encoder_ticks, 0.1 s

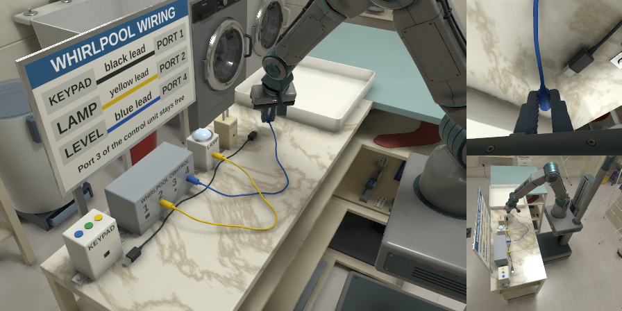R joints -29 32 -38 118 5 21 45, 550 -84 51, 24 -31 -92, 78 63 -1, 14. Torso joints 484. Base. Camera 173 844 665, 37 -71 -60, -89 -46 0
1720,2408,1615,3388,2101,2289,2557,14,484,0,0,2048

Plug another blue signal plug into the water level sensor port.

1722,2349,1640,3412,2064,2282,2486,0,484,0,0,2048
